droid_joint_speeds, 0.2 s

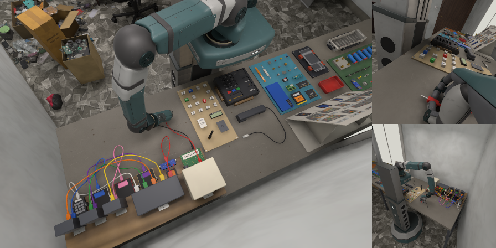R joints 72 75 97 49 -148, 117 -275 799, -35 5 -93, 12 99 1, 0, tips 18 34 106, 19 55 108, 6 44 63. Torso joints 800. Base. Camera 520 -355 1690, -33 18 -93, 40 92 3

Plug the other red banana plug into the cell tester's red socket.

[-0.02, 0.15, -0.28, 0.34, 0.60, 1.00, 0.000, 0.000, 0.000, 0.000, 0.000, 0.000, 0.000, 0.000, 0.000, 0.000, 0.000, 0.000, 0.00]
